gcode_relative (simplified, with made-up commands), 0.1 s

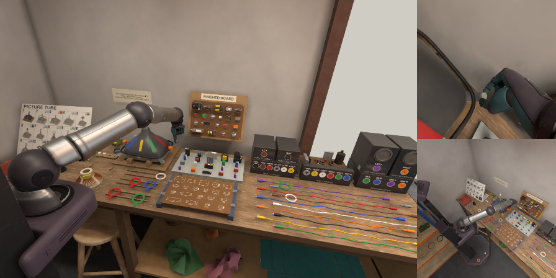R 802 -136 75, 0 1 -100, 97 26 0, 6, tips 15 31 124, 16 58 125, 7 45 63, -10 42 56, -22 41 51. Base. Camera -330 -552 708, 87 16 -46, 20 -98 3

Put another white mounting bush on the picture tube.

G91 G1 X-0.4 Y0.4 Z6.7 A0.0 B0.0 C0.0 S0.0
